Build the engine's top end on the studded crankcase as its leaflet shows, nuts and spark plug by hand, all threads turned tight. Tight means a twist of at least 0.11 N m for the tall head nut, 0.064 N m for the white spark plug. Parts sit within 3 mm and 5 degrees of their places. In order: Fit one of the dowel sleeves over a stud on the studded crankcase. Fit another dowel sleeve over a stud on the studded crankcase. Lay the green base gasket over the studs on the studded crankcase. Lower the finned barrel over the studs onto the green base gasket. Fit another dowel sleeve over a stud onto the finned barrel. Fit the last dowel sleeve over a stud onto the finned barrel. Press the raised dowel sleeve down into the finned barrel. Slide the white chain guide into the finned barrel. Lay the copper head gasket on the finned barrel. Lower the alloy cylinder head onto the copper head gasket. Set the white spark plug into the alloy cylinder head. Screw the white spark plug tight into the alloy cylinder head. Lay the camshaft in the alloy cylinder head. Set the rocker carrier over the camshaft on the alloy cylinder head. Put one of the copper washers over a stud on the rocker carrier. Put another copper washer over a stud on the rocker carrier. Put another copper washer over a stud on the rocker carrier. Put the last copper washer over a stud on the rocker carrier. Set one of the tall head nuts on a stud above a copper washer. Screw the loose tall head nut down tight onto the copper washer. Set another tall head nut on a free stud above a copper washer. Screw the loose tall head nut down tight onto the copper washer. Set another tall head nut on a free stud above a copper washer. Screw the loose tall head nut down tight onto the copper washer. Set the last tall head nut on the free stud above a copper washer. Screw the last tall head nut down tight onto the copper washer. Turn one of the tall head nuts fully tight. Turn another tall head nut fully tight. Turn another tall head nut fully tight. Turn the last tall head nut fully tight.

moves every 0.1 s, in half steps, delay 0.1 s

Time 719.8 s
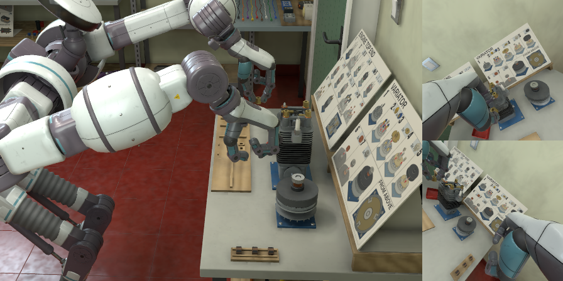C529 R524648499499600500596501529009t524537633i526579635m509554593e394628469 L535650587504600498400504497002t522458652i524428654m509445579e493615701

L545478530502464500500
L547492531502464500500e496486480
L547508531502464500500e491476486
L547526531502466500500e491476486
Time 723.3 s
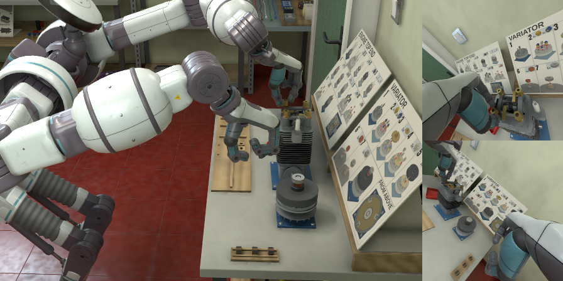C529 R524649499499600500596501529009t524537633i526579635m509554593e394628469 L555660601504600502415504447009t522464652i524424654m509445585e493614695

Lt501489498i501511498
Lt499489498i502511498m500500501
hold
Lt498491498m500500501
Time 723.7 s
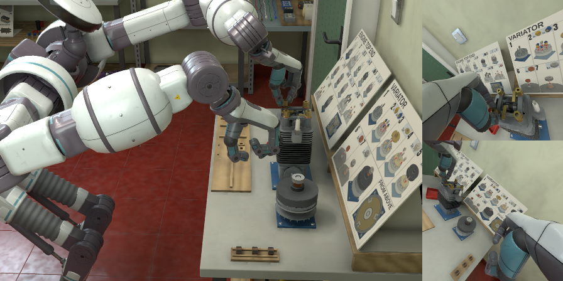C529 R524649499499600500596501529009t524537633i526579635m509554593e394628469 L555660601504600502415504447003t522460652i524429654m509445586e493614695

Lt497490498i503509497
Lt496489498i504509497m500500501
L500502500t496488498i505510497
Lt497487498i504510497
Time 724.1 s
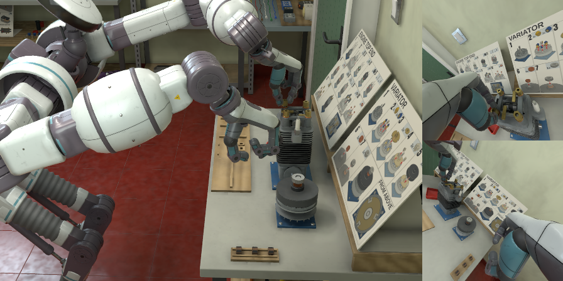C529 R524649499499600500596501529009t524537633i526579635m509554593e394628469 L555659601504600502415504447002t518459653i528430655m509445587e493614694

Lt498487498i503511497
Lt500487498i502511497
Lt497496499i503503500
Lt496498499i503500500
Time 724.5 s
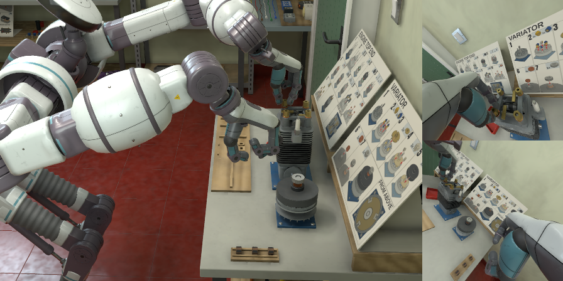C529 R524649499499600500596501529009t524537633i526579635m509554593e394628469 L554660601504600502415504447000t511455653i534434654m509445587e493614694

Lt495501499i504498500
Lt498502500i502497500
Lt504506500i497494500
Lt511508500i491492500
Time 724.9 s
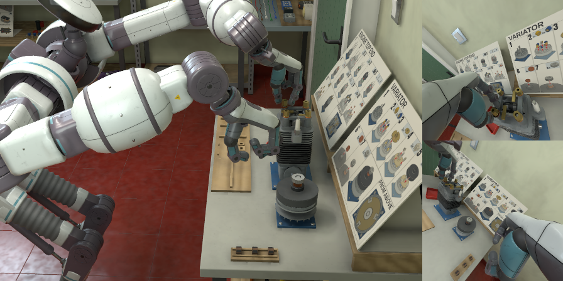C529 R524649499499600500596501529009t524537633i526579635m509554593e394628469 L555660601504600502415504447000t507455652i538432654m509445587e493614694

Lt514508500i487493500
Lt511503500i490497500
Lt506497499i495503499
Lt503491498i500509498
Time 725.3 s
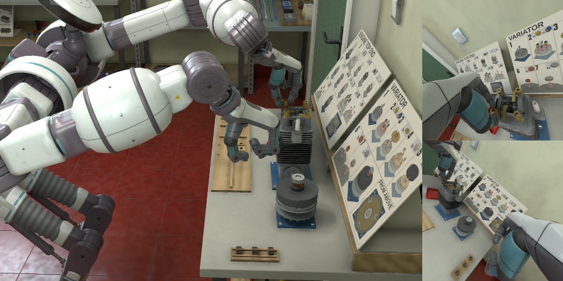C529 R524649499499600500596501529009t524537633i526579635m509554593e394628469 L555660601504600502415504447007t522462652i524425654m509445587e493614694

Lt502489498i502511498
Lt499490498
Li501509498
Lt497491498i502509497
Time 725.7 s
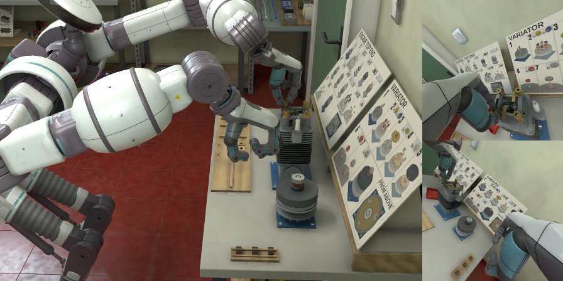C529 R524649499499600500596501529009t524537633i526579635m509554593e394628469 L555660601504600502415504447003t522459652i525429654m509445587e493614695

Lt497490498i504510497
Lt496489498i505510497
Lt497488498i505510497
Lt498487498i503511497
